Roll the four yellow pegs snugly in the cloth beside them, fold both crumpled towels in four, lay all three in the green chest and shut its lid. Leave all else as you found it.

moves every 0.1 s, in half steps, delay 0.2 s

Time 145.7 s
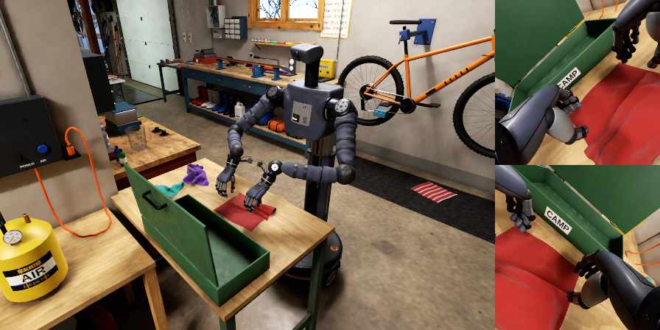C528 R474709574503600493439496421037t515521624i521573625m504573625r488573621l472576610e481665678 L506709544494600502584504554038t515480624i521427626m504426626r488427622l473424610e609663538

hold
hold
hold
hold
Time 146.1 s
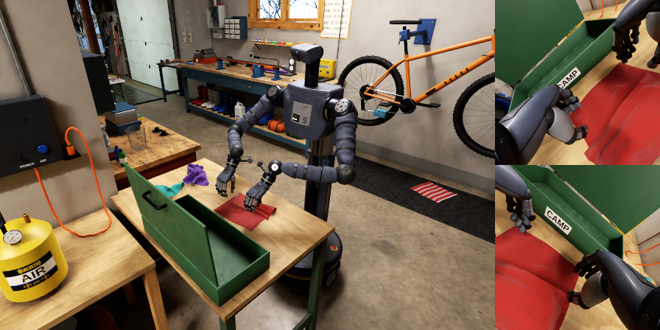C528 R474709574503600493439496421037t515521624i521573625m504573625r488573621l472576610e481665678 L506709544494600502584504554038t515480624i521427626m504426626r488427622l473424610e609663538

hold
hold
hold
hold
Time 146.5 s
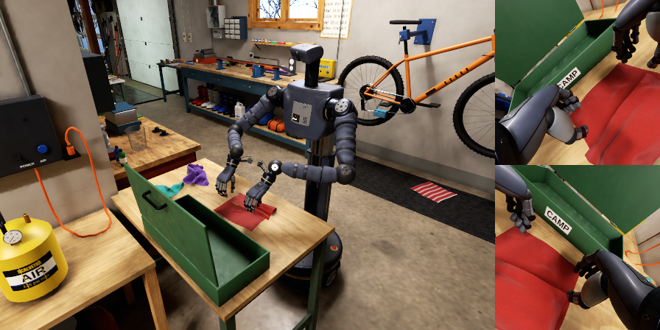C528 R474709574503600493439496421037t515521624i521573625m504573625r488573621l472576610e481665678 L506709544494600502584504554038t515480624i521427626m504426626r488427622l473424610e609663538

hold
hold
hold
hold
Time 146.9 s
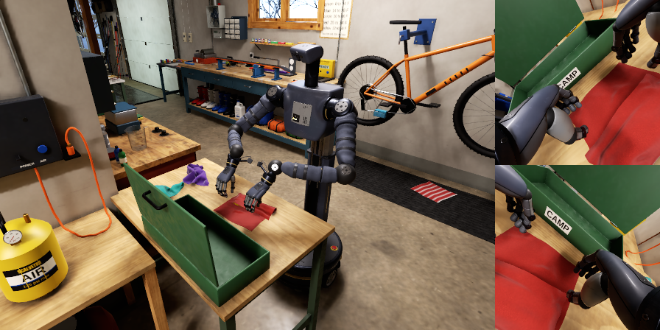C528 R474709574503600493439496421037t515521624i521573625m504573625r488573621l472576610e481665678 L506709544494600502584504554038t515480624i521427626m504426626r488427622l473424610e609663538

hold
hold
hold
R502500500502500498500 L500498502502498498500
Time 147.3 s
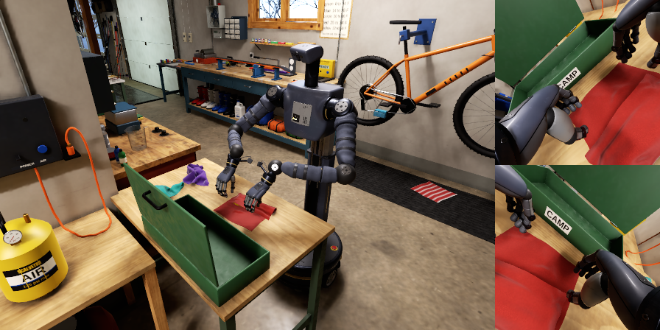C528 R474709574503600493439496421037t515521624i521573625m504573625r488573621l472576610e481665678 L506709544494600502584504554038t515480624i521427626m504426626r488427622l473424610e609663538

R502500498504502496500t500499500i500501500m500501500r500501500l500501500 L500500504506498497500r500499500
R503502494505504489500 L501500506511496495500
R507502491508506485500t500498500i500502500m500502500r500502500 L501502508515494490500t500501500i500499499m500499499r500498500l500499500
R507502491510508481500i500501500m500501500r500501500 L501502510519492490500r500499500
